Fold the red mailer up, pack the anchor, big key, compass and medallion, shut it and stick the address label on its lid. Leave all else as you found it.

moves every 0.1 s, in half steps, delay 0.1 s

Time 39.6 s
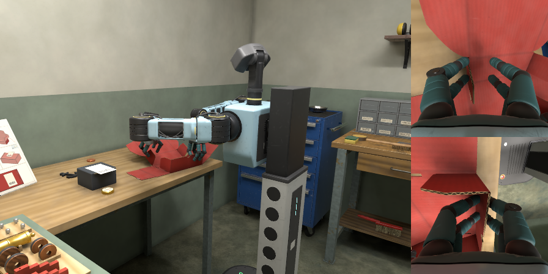C513 R487620629495599485573493432000t519495629i519508630m481508631r481495630e551556683 L430612636486583554576474559033t518525631i519475631m481473631r481525631e442560531

L526546555488482528500m500504499
L517532535490488517500m500505499
L506494505489494502500
L499442477485498486500
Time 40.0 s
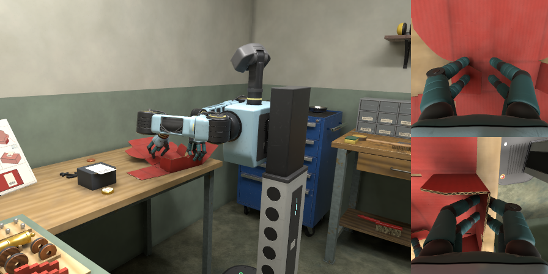C513 R487620629495599485573493432000t519495629i519508630m481508631r481495630e551556683 L435619646466583544572493569033t518525631i519475631m481475631r481525631e445559548

L491412448472500466500
L488408426454500447500
L486424413435500431500m500499500
L486440405423500420500m500498500
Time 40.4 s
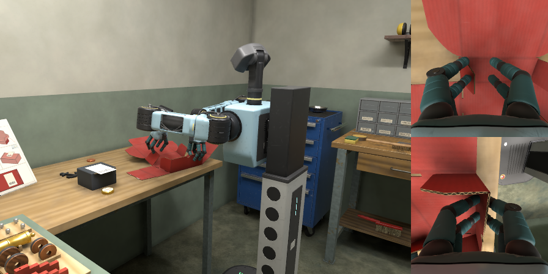C513 R487620629495599485573494432000t519495629i519508630m481508631r481495630e551556683 L433609640477592533570493571033t518525631i519475631m481477631r481525631e445555546

L492456418430500427500
L499470445454502447500
hold
hold
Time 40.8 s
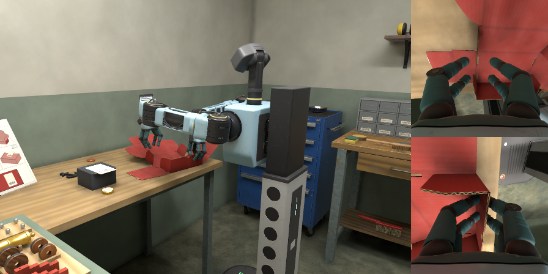C513 R487620629495599485573493432000t519495629i519508630m481508631r481495630e551556683 L432602626513599497567493574033t518525631i519475631m481475631r481525631e449552556

hold
hold
R505504504502494499500 L507498495498496501500
R507506510502490499500 L511498495501492502500
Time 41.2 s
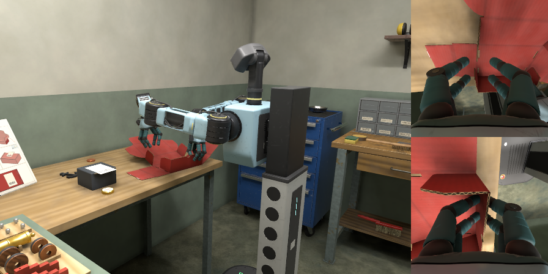C513 R487620629495599485573493432000t519495629i519508630m481508631r481495630e551556683 L432601625518598493567493574033t518525631i519475631m481475631r481525631e450552558

R509508513503486501500 L514496493501490502500
R509510516503484501500 L514496493501488502500
R510512518503484501500 L514496493501488502500
R510514518503486501500 L514496495501490502500
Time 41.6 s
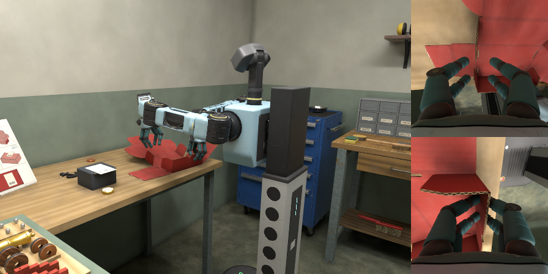C513 R488620631495599486577495436000t519495629i519508630m481508631r481495630e552556683 L433601624518598494564493577033t518525631i519475631m481475631r481525631e449552555

R509516516502488499500 L511498495501492502500
R506518513502490499500 L509500496500494500500
R506520513502492499500t500521486i500465474m500464472r500534473 L508504497500494500500
R505522511502494499500 L506504498500494500500
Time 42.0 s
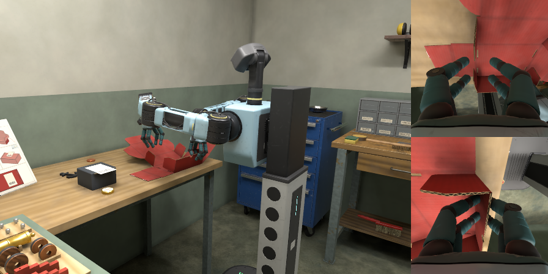C513 R489620632495599486581496441000t518495629i519508630m481508631r481495630e554557684 L435600623517598496560493580033t518525631i519475631m481475631r481525631e448552553

hold
hold
L501502502
hold
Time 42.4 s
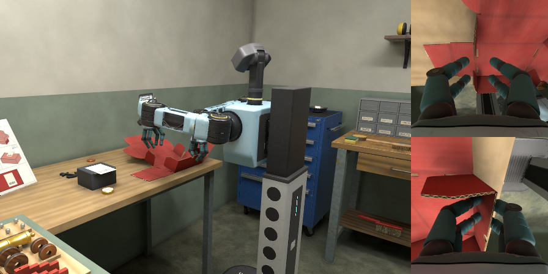C513 R490620633495599487582497443000t518497628i519509630m481509631r481497629e554557684 L436601623517598496558493581033t518525631i519475631m481475631r481525631e447552552

R502516506t500519489r500531476
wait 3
L502500506
hold
hold
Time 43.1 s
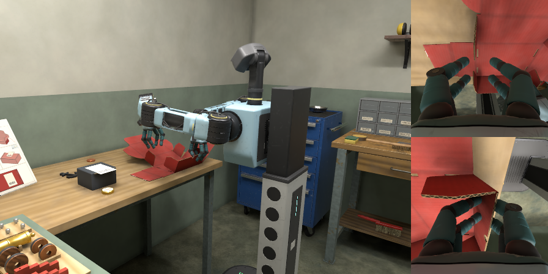C513 R490621633495599487582497444000t518497627i519509631m481510631r481498628e554557684 L436601623517598496558493581033t518525631i519475631m481475631r481525631e447552552

hold
hold
R496510508 L497528502t500495500i500506500m500504500r500495500
R490506510 L492552503
R485502510 L489568502500502500500t500495500i500506500m500504501r500494500
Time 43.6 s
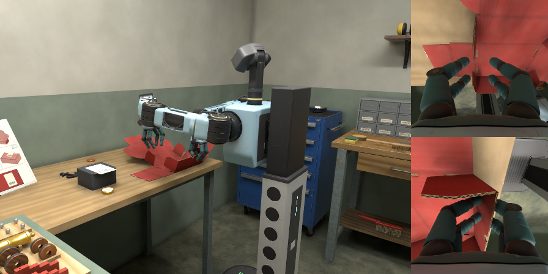C513 R490621633495599487582497444000t518497627i519509631m481510631r481498628e554557684 L436601623517598496558493581031t518524631i519476632m481476631r481524631e447552553

R486500507 L491562501t500495500i500506500m500504501r500495500
L494542499t500495500i500506500m500505500r500495500
R496500501 L499522498t500495500i500506500m500506500r500495500
L502508499501500502500t500495500i500506500m500506500r500495500
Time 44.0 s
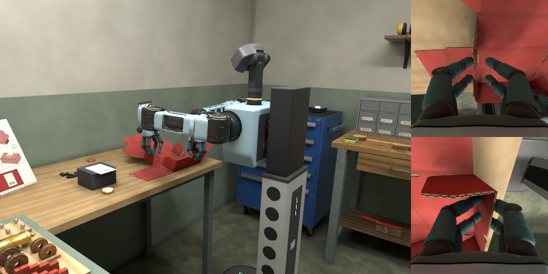C513 R487620635496599487582496444000t518497628i519509631m481510631r481497628e553557684 L434611624517598496559493581017t518517631i519483632m481481632r481517631e447557553

Lt500495500i500506500m500506500r500495500
Lt500495500i500506500m500506500r500495500
Lt500495500i500506500m500506500r500495500
Lt500495500i500506500m500506500r500495500
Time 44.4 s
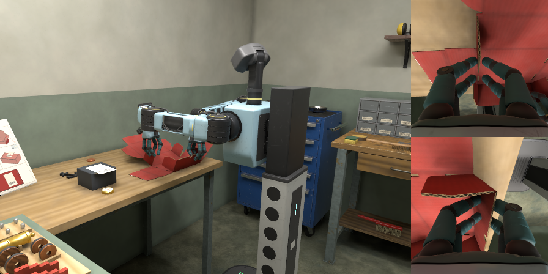C513 R487620635496599487582496443000t518497628i519509631m481510631r481497628e553557684 L434613624517599496559493581005t518511631i519490632m481488631r481512631e447557553

L503500501t500495500i500502500m500506500r500494500
Lt500495498i500509496m500507497r500493497
Lt500486492i500524486m500520488r500480488
L502500499t500478486i500536474m500531477r500469477
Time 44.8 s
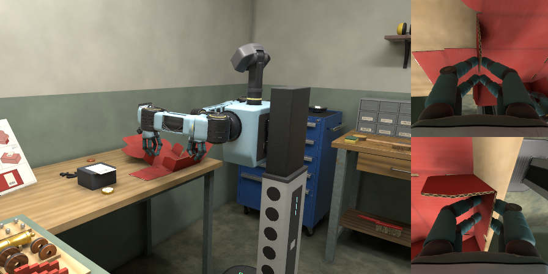C513 R487620635495599487582496443000t518497628i519509631m481510631r481497628e553557684 L434613624517599496559493581000t518507632i519492632m481493632r481507631e447557553

Lt500475484i500538470m500534473r500466474
Li500538470
Lr500467474
hold
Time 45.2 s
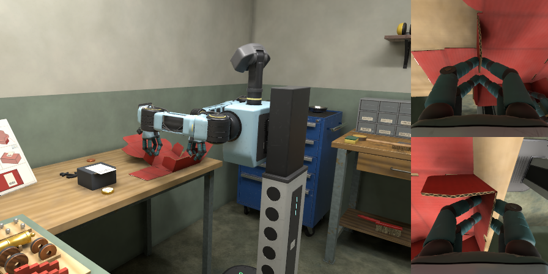C513 R487620635495599487582496443000t518497628i519509631m481509631r481497629e553557684 L434613624517599496559493581000t518506630i519494631m481495630r481505630e447557553

hold
L502496496
L504496495
hold
L502498496
hold
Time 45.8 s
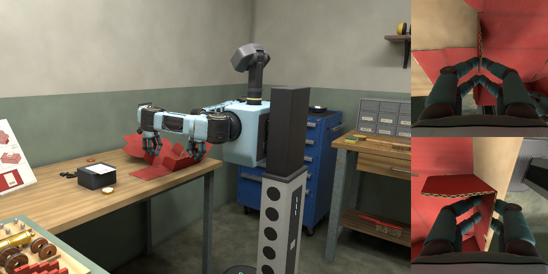C513 R487620635495599487582496443000t518497628i519509631m481510631r481497628e553557684 L435612624517599496559493581000t518506630i519494631m481495630r481505630e447557552

hold
Lt501496498i500504496m500499498r500503501
Lt501495497i500501498m500492501
Lt501493495m500491500
Lt501491494i500506496m500490501
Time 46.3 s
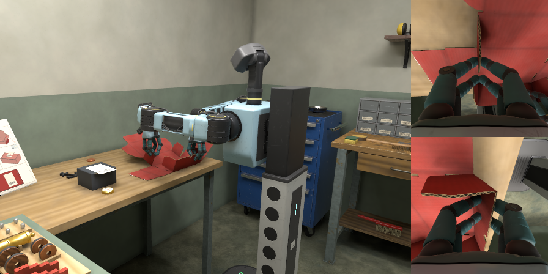C513 R487620635495599487582496443000t518497628i519509631m481510631r481497628e553557684 L434612624517599496559493581000t519506630i519491631m481492630r481507630e447557552

Lt500491494i500509495m500490501
Lt500491496m500489502
Lt499492498m500489501
hold
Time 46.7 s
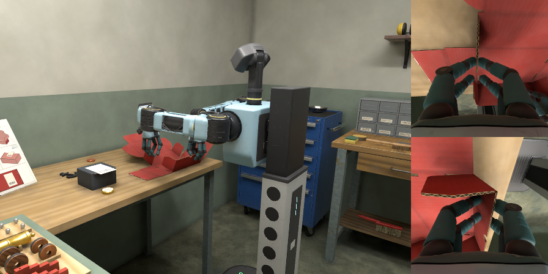C513 R487620635495599487582496443000t518497628i519509631m481510631r481497628e553557684 L434613624517599496559493581000t519503628i519489631m481481631r481507631e447557552

hold
L522506482511500516500
R500500500 L545516467522500531500
R495500503 L562528452532500543500
